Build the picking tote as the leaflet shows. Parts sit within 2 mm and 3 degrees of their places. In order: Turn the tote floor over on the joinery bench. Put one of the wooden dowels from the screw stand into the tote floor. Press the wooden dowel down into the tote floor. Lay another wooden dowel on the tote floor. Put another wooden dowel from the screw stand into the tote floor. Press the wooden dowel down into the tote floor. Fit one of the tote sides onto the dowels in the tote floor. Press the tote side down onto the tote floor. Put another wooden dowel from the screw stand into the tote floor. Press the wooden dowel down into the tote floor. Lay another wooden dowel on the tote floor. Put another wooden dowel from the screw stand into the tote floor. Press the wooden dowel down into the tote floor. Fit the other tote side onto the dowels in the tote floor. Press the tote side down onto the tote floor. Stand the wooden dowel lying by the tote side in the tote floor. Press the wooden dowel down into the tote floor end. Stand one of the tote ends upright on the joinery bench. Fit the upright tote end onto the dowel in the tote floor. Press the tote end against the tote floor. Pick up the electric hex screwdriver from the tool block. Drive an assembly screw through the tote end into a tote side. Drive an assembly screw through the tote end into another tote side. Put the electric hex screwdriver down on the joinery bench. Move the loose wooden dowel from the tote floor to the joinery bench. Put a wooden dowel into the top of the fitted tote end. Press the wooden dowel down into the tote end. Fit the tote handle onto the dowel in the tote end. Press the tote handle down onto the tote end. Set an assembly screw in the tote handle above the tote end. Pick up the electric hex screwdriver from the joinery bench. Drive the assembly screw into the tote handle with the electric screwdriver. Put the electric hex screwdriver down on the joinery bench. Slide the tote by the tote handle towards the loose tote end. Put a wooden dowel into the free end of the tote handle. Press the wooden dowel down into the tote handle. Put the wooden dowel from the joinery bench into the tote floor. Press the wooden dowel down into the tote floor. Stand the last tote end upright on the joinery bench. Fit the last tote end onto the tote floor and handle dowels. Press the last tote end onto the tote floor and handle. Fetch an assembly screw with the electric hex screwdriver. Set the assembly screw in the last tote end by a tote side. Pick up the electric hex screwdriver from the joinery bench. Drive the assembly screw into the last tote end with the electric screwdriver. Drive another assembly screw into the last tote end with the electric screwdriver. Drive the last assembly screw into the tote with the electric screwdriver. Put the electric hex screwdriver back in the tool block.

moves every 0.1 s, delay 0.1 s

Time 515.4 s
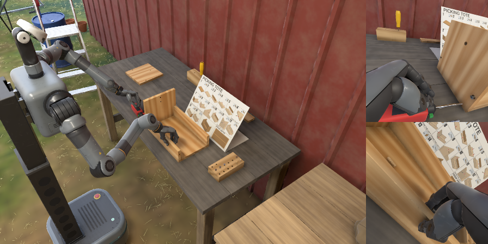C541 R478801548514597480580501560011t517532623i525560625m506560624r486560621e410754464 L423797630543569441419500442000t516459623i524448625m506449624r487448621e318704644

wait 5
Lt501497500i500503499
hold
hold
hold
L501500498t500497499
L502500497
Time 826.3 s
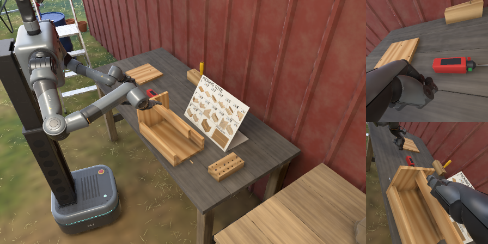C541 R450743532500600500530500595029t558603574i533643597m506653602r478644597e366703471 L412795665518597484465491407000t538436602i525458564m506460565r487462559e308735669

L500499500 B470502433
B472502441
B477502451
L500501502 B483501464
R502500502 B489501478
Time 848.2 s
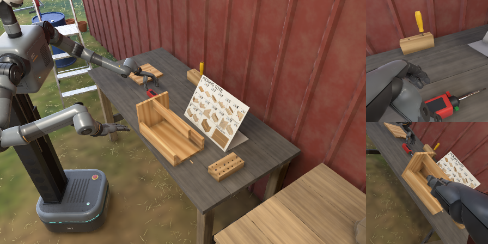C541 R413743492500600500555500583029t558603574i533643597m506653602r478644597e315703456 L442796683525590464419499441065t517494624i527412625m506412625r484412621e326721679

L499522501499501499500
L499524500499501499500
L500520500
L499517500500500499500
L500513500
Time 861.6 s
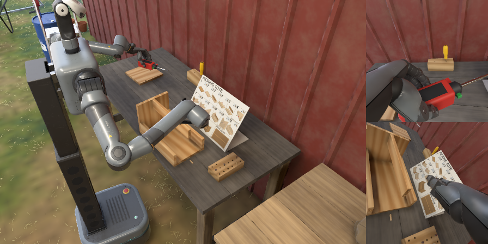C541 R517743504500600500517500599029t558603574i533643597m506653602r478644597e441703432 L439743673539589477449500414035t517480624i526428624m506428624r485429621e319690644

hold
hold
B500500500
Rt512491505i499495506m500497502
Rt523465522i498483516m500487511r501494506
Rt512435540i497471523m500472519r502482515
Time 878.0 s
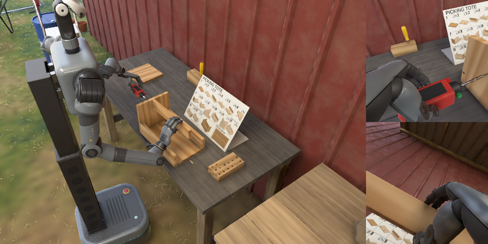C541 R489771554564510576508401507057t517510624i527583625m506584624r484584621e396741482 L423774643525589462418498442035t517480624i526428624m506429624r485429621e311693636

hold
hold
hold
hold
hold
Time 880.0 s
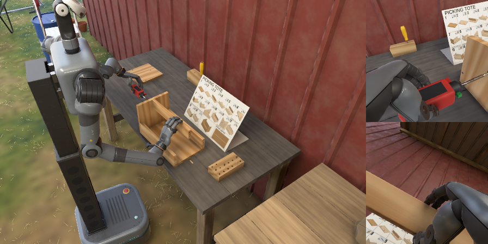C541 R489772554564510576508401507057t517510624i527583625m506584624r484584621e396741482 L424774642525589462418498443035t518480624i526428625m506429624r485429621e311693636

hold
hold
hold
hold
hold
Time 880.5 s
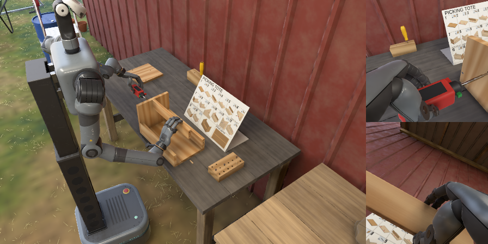C541 R489772554564510576508401507057t517510624i527583625m506584624r484584621e396741482 L424774642525589462418498443035t518480623i526428625m506428624r485429621e311693636

hold
hold
Rt509557477r500491500
Rr500491500
Rr500491500
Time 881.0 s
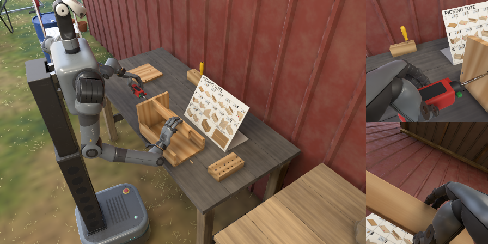C541 R489772554564510576508401507057t517510624i527583625m506584624r484584621e396741482 L424774642525589462418498443035t518480623i526428625m506428624r485429621e311693636

Rr499491499
Rr499491499 Lt506448474m500519493r500508498
Rr499491499 L501499499
Rr499491499
Rr499491499 L501499499
Rr499491499
Rr499491499 L501499498
Rr499491499
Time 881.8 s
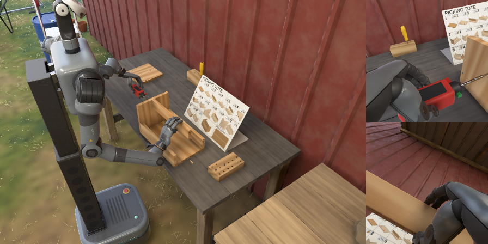C541 R489772554564510576508401507057t518510624i527583625m506584624r484584621e396741482 L424774642525589462418498442035t517480623i526428625m506428625r485429621e311693636

Rr499491499 L502498498
Rr499491500
Rr499491500
R498500501r499491499
Rr499491499 L502499497
Rr499492499
Rr499491499
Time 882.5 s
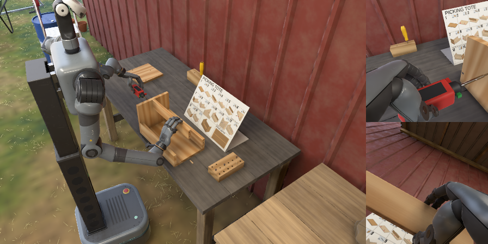C541 R489772554564510576508401507057t518510624i527583625m506584624r484584621e396741482 L424774642525589462418498442035t517480623i526428625m506428625r485429621e311693636

Rr499491499
Rr499491499 L502498496
Rr499491500
Rr499491500
Rt508557477r499491499
Rr499491499
Rr499492499 L503498496
Rr499491499
Rr499491499
Rr499491499 L503498495
Rr499491500
Rr499491500
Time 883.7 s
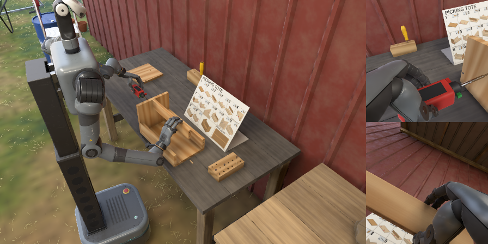C541 R489771554564510576508401507057t517510624i527583625m506584624r484584621e396741482 L424774642525589462418498442035t517479623i526428625m506428625r485429621e311694636

Rr499491499
Rr499491499 L503498494
Rr499491499
Rr499491499
Rr499491499
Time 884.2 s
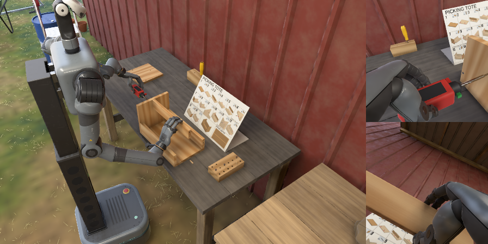C541 R489771554564510576508401507057t517510624i527583625m506584624r484584621e396741482 L424774642525589462419498442035t517479623i526428625m506428625r485429621e311694635

Rr499491499
Rr499491500 L503498495
Rr499491500
Rr499491499
Rr499491499
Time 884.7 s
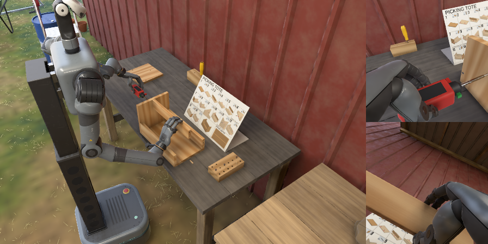C541 R489771554564510576508401507057t517510624i527583625m506584624r484584621e396741482 L424774642525589462419498442035t517479623i526428625m506428625r485429621e311694635

Rr499491499
Rr499491499
Rr499491499
Rr499491499
Rr499491500
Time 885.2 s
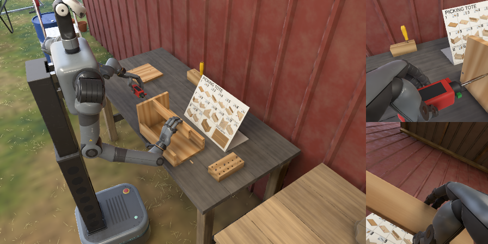C541 R489771554564510576508401507057t517510624i527583625m506584624r484584621e396741482 L424774642525589462419498442035t517479623i526428625m506428625r485429621e311694635

Rr499491500
Rr499491500
Rr499491499
Rr499491499
Rr499491499
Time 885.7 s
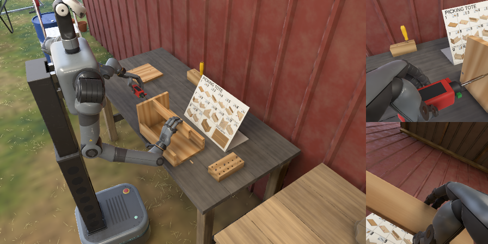C541 R489771554564510576508401507057t517510624i527583625m506584624r484584621e396741482 L425774642525589462419498442035t517479623i526428625m506428625r485429621e311694635

Rr499491499
Rr499491499
Rr499491499
Rr499491499
Rr499491500
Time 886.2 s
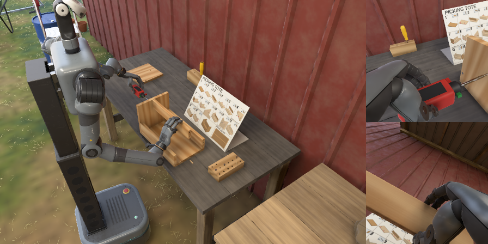C541 R489771554564510576508401507057t517510624i527583625m506584624r484584621e396741482 L425774642525589462419498442035t517479623i526428625m506428625r485429621e312694635

Rr499491500
Rr499491500
Rr499492499
Rr499492499
Rr499492499
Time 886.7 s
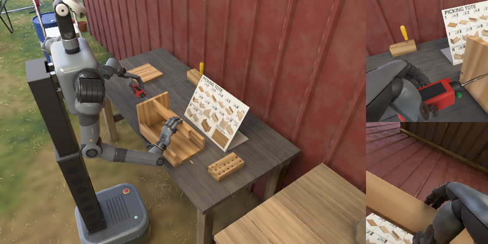C541 R489771554564510576508401507057t517510624i527583625m506584624r484584621e396741483 L425774642525589462419498442035t517479623i526428625m506428625r485429621e312694636

Rr499491499
Rr499491500
Rr499491500
Rr499491500
Rr499492499
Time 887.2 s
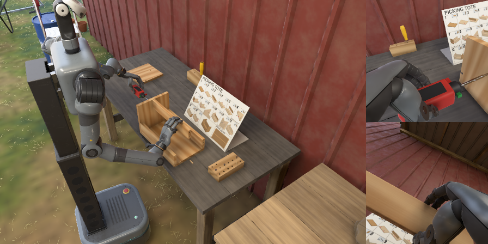C541 R489771554564510576508401507057t517510624i527583625m506584624r484584621e396741483 L425774642524589462418498442035t517479623i526428625m506428625r485429621e312694636

Rr499492499
Rr499492499
Rr499491499
Rr499491500
Rr499491500
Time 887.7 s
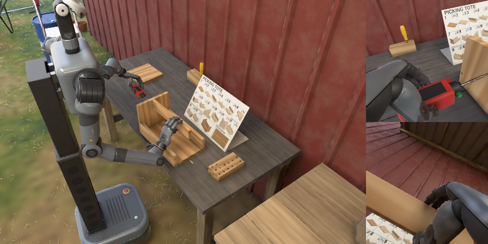C541 R489771554564510576508401507057t517510624i527583625m506584624r484584621e396741483 L425774641524589462418498442035t517479623i526428625m506428625r485429621e312694636

Rr499492500
Rr499492499
Rr499492499
Rt507557478r499492499
Rr499491499
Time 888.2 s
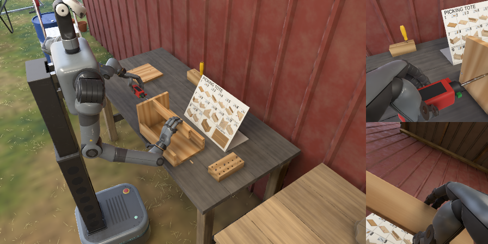C541 R489771554564510576508401506057t517510624i527583625m506584624r484584621e396741483 L425774641524589462418498442035t517479623i526428625m506428625r485429621e312694636

Rr499491500 Lt507449475m500520492r500509498
Rr499491500
R498500501499500502500r499491500
Rr499492499
Rr499492499
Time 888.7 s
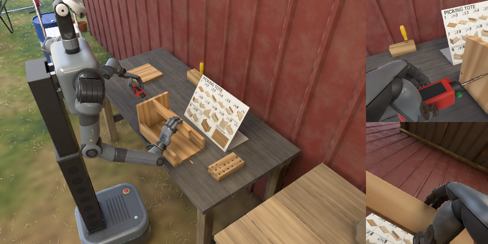C541 R489771554564510576508401506057t517510624i527583625m506584624r484584621e395741483 L425774641524589462418498442035t518479623i526428625m506428625r485429621e312694636

Rr499491499
Rr499491500
Rr499491500
Rr499491499
Rt509557478r499491499
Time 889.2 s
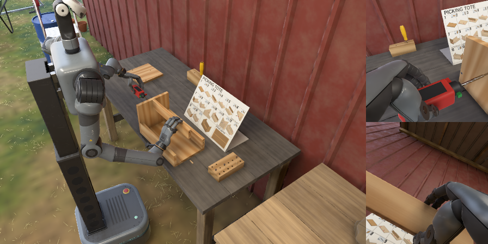C541 R489771554564510576508401506057t517510624i527583625m506584624r484584621e395741483 L425774641524589462418498442035t518479623i526428625m506428625r485429621e312694636

Rr499492499
Ri498467493r499492500
Ri498467493r499492500
Rr499491500 L502498498
Rr499492499
Rr499492499
Rr499492499
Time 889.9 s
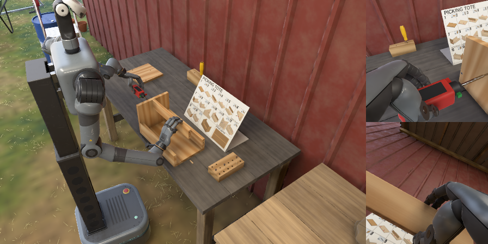C541 R489771554564510576508401507057t517510624i527583625m506584624r484584621e395741483 L425774641524589462418498442035t518479623i526428625m506428625r485429621e312694636

R499500501499499502500r499492499 L502498497
Rr499492500
Rr499491500
Rr499492500
R498500501499500502500r499492499
Rr499492499
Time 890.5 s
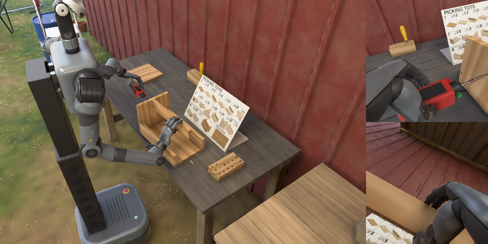C541 R489771554564511576508401507057t517510624i527583625m506584624r484584621e396741482 L425774641524589462418498442035t518479623i526428625m506428625r485429621e312694636

Rr499492499 L502499496
Rr499492500
Rr499492500 L503498496
Rr499492500
Rr499492499
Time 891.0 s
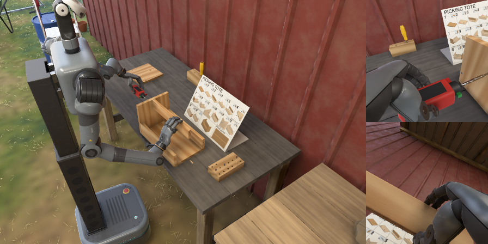C541 R489771554564511576509401507057t517510624i527583625m506584624r484584621e395741482 L425774641524589462418498442035t517479623i526428625m506428625r485429621e312694636

Rr499492499
Rr499492499
Ri498467493r499492500
Ri498467493r499492500
Ri498467493r499492500 L503498495
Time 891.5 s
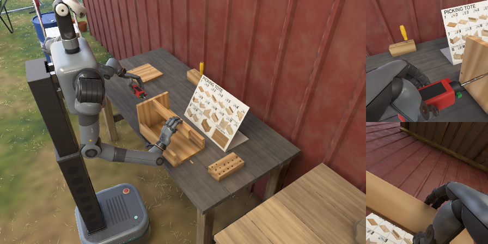C541 R489771554564511576509401507057t517510624i527583625m506584624r484584621e395741482 L425774641524589462418497442035t517479623i526428625m506428625r485429622e312694636

Rr499492499
Rr499492499
Ri498467493r499492499
Ri498467493r499492500
Ri498467493r499492500 L504497495
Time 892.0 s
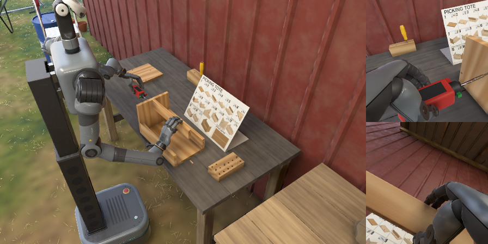C541 R489771554564511576509401507057t517510624i527583625m506584624r484584621e395741482 L425774641524589462418497442035t517479623i526428625m506428625r485429622e312695635

Ri498467493r499492500
Ri498467493r499492499
Ri498467493r499492499 Lt506449475m500520491r500510497
Ri498467493r499492499
Ri498467493r499492500
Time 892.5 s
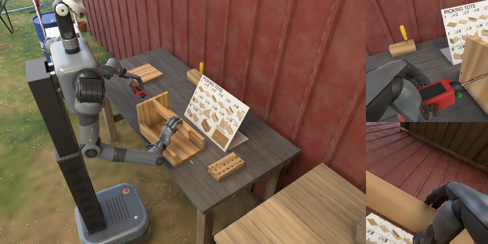C541 R489771554564511576509401507058t517510624i527583625m506584624r484584621e395741482 L425774641524589462418497442035t517479623i526428625m506428625r485429621e312695636

Ri498467493r499492500 L503498495
Ri498467493r499492500
Ri498467493r499492500 L504498495
Ri498467493r499492499
Ri498467493r499492499
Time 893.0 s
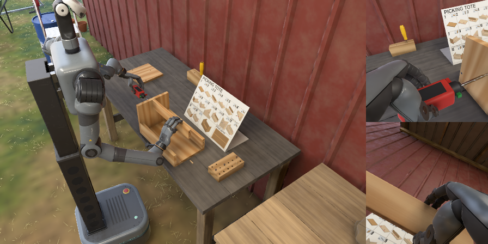C541 R489771554564511576509401507058t517510624i527583625m506584624r484585621e395741482 L425774641524589462419497442035t517480623i526428625m506428625r485429621e312695635

Ri498467493r499492499
Rt508557477r499492500
Rr499492500 L503497494
Ri498467493r499492500
Ri498467493r499492499
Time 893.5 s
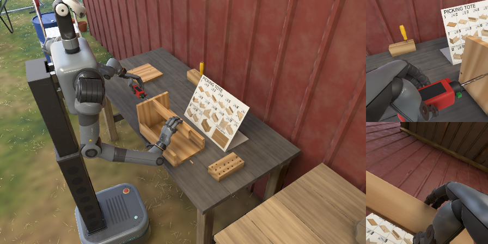C541 R489771554564511576509401507058t517510624i527583625m506584624r484585621e395741482 L425774641524589462419497442035t517479623i526428625m506428625r485429621e312695635

Ri498467493r499492499
Ri498467493r499492499
Ri498467493r499492500
Ri498467493r499492500
Ri498467493r499492500 L503498496
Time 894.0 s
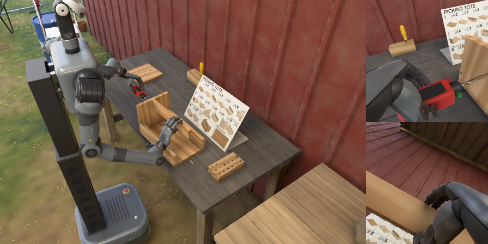C541 R489771554564511576509401507058t517510624i527583625m506584624r484585621e395741482 L425774640524589462419497442035t517479623i526428625m506428625r485429621e312695635

Ri498467493r499492500
Rt509557477i498467493r499492500
Ri498467493r499492499
Ri498467493r499492499
Ri498467493r499492499
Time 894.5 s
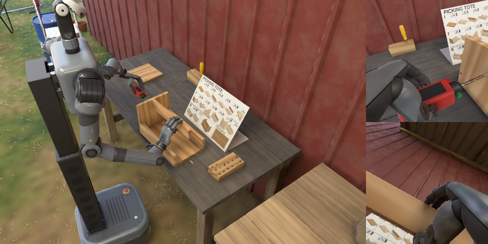C541 R489771554564511576508401507058t517510624i527583625m506584624r484584621e395741482 L426774640524589462419497442035t517479623i526428625m506428625r485429621e312695635

Ri498467493r499492500
Ri498467493r499492500
Ri498467493r499492500
Ri498467493r498492500
Ri498467493r498492499
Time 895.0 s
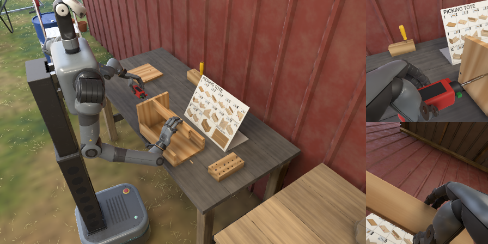C541 R489771554564511576508401507058t517510624i527583625m506584624r484585621e395741482 L426774640524589461419497442035t517479623i526428625m506428625r485429621e312695635

Ri498467493r498492499
Ri498467493r498492499
Ri498467493r498492500
Ri498467493r498492500
Ri498467493r498492500
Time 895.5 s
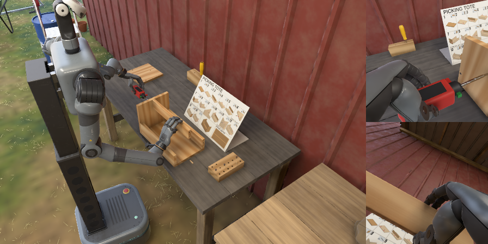C541 R489771554564511576508401507058t517510624i527583625m506584624r484585621e395741482 L426774640524589461419497442035t517479623i526428625m506428625r485429621e312695635

Ri498467493r498492500
Ri498467493r498492500
Ri498467493r498492499
Ri498467493r498492499
Ri498467493r498492499
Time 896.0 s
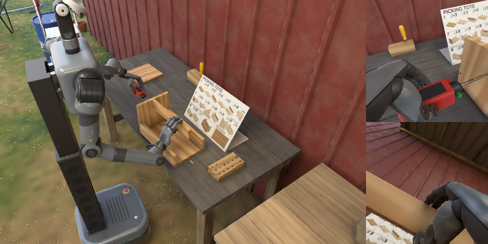C541 R489771554564511576508401507058t517510624i527583625m506584624r484584621e395741482 L426774640524589461419497442035t517479623i526428625m506428625r485429621e312695635

Ri498467493r498492500
Ri498467493r498492500
Ri498467493r498492500
Ri498467493r498492500
Ri498467493r498492500
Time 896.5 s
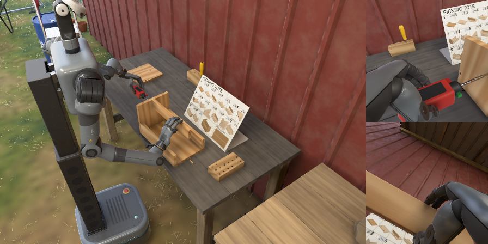C541 R489771554564511576508401507058t517510624i527583625m506584624r484585621e395741482 L426774640524589461419497442035t517479623i526428625m506428625r485429621e312695635

Ri498467493r498492499
Ri498467493r498492499
Ri498467493r498492499
Ri498467493r498492500 L502498497
Ri498467493r498492500
Rt509557477i498468493r498492500
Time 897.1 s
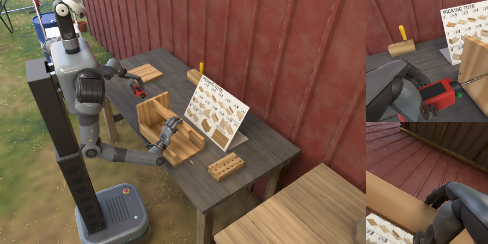C541 R489771554564511576509401507058t517510624i527583625m506584624r484584621e395741482 L426774640524589462419497442035t517479623i526428625m506428625r485429621e312695635

Ri498467493r498492500 L503498497
Ri498467493r498492500 L503498496
Ri498467493r498492499
Ri498467493r498492499
Ri498468493r498492499
